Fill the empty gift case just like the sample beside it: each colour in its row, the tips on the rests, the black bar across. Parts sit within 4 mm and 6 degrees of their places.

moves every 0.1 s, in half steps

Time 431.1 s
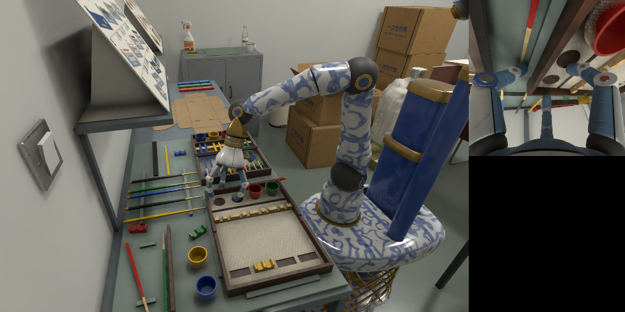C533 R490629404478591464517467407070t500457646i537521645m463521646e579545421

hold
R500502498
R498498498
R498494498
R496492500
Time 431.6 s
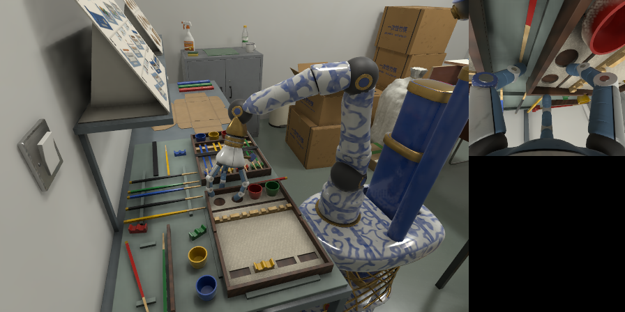C533 R490629404479591463517467407072t500454646i537521645m463521646e580545421

R498492500t500502499
hold
R500498500
Rt500501500
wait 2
R498488500500504500500
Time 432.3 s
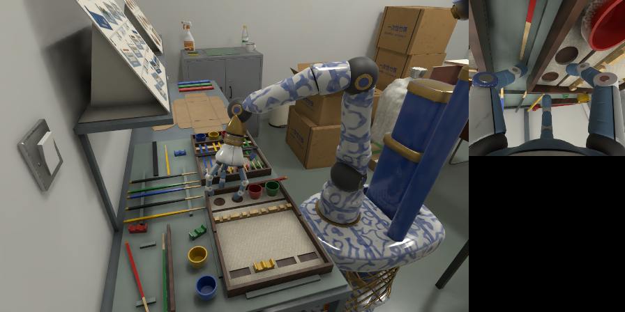C533 R489628404479591463517466407070t500457646i537521645m463521646e579545421

R496480500500508500500
R492482498500516500500
R486488498500526500500
R484496500500532500500
R484504500500534500500
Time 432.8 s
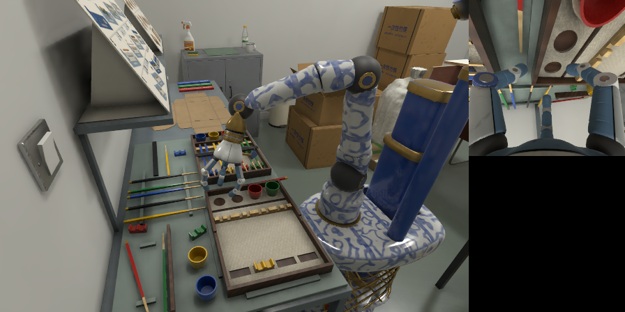C533 R486624404473591468499466406070t500457646i537521645m463521646e582544423

R486510498500526500500
R492514500500518500500
R496514500500510500500
R498512500
hold
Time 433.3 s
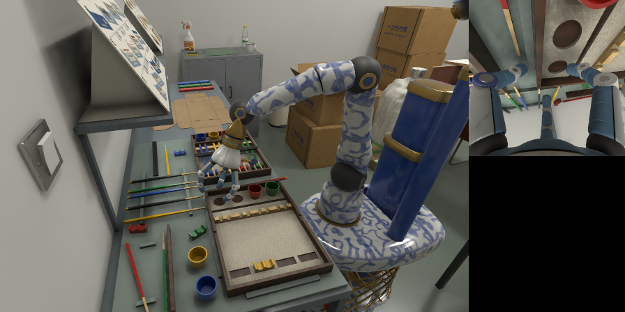C533 R484627403468591472484466407070t500457646i537521645m463521646e581545422

hold
hold
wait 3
R500502502
R498506502500502502500
R498508502
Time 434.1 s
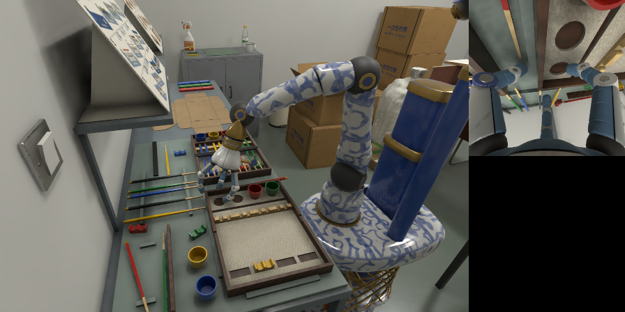C533 R484628404467590472484466407070t500457646i537521645m463521646e581545422

R500508500
R500506500
R500504500
hold
hold
R512504502
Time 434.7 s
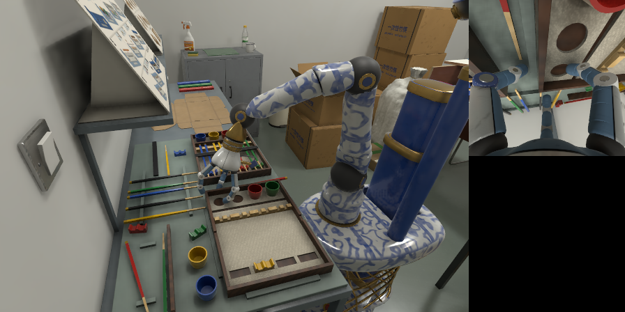C533 R484629404467590473484466407069t500458645i537521645m463521646e581545421

R524502506
R536502508
R538502510t500497500
R536502510
R530502508t500496501
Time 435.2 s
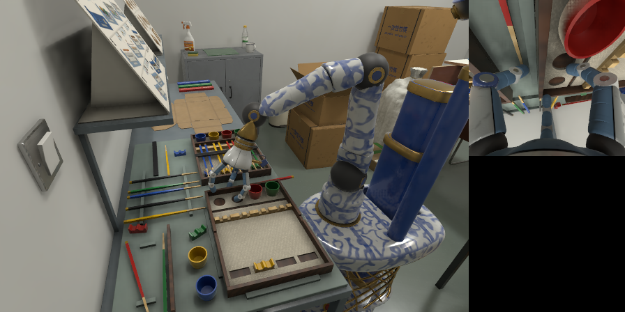C533 R492630406467590472484466407069t500459645i537522645m463521646e589544428

R518502504
R506500500t500495501
R498498498
R496496498t500495501
R494492500
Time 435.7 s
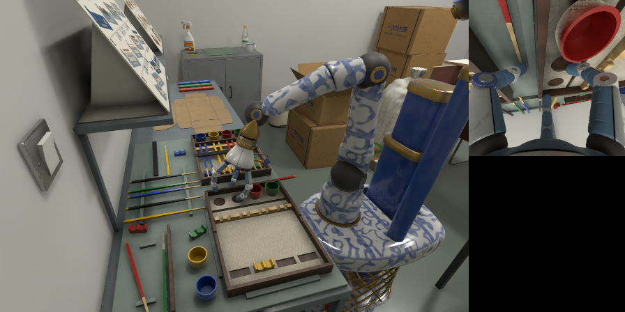C533 R494629406467590472484466407072t500455646i537521645m463521646e590544430

R496490500
R498492500t500502500
R500494500t500503499
hold
hold
hold
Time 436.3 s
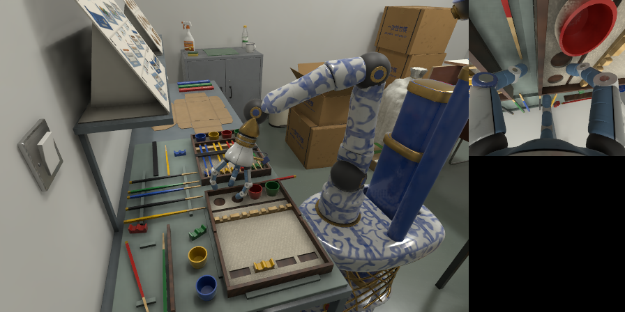C533 R493627407467590472484466407070t500457645i537521645m463521646e591544430

R496488504498506498500t500505495i495497494m505497494
R492478508496514496500t500509491i490494487m510495487
R488478512492526494500t500512488i490494488m510495488
R482480518488538490500t500511492i491495493m509495493
R474482524484550486500i491495498m509495498
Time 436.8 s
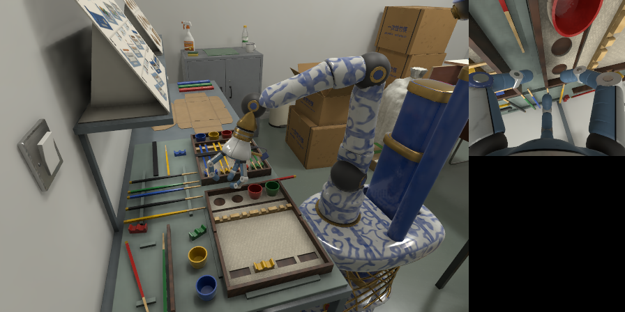C533 R491623409467590473465462415045t500469634i526515633m474515633e590544429

R470482530480558484500i495497499m505497499
R468484532478564484500t500502499i495497499m505497499
R468488534478568484500t500505499
R466490536478568484500t500499499i496498499m503498499
R466492536478568484500t500501499i494497498m506496498
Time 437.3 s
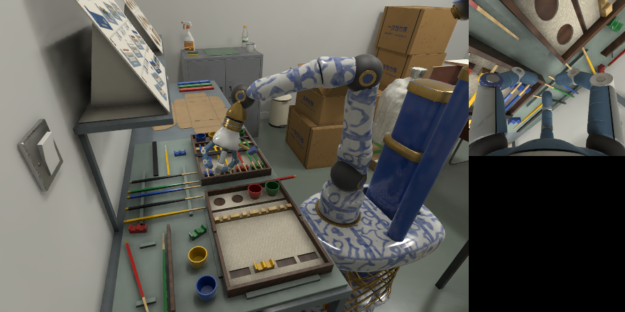C533 R482619418465590475419458460030t500475632i519511632m481511632e583544425

R466494536476568484500t500503500i499500500m501499500
R466496536476570486500t500504499i498499498m503498498e464508476
R466498536476568486500t500502501i502501501m498501501
R466496534476568486500t500501501i502501501
R466498538476570486500t500501501
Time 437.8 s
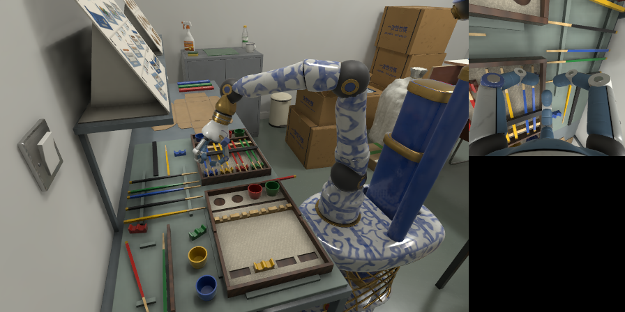C533 R472617428463590478409470529026t500477632i517510632m483510632e572547419

R466500538474568488500
R466500538474568488500
R466502538474568488500
R464504536474568488500
R464504538474568488500
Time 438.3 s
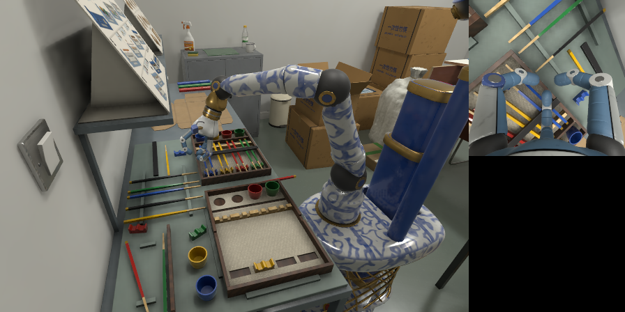C533 R463618439461590480445495583027t500478633i518511632m482510632e560552415

R466504538474568488500
R466504538472568488500
R466506540472570490500e452530496
R466508540472570490500
R466508538472568492500
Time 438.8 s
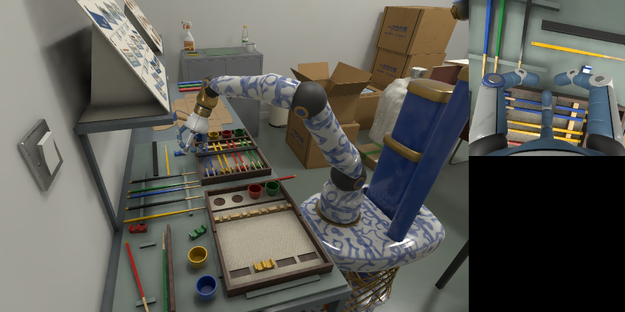C533 R453619449459589482508523597027t500478633i518511632m482510632e546560415

R464510540472568492500
R464512538472568492500
R466514538470566492500
R468514538470564492500
R468516536474562494500
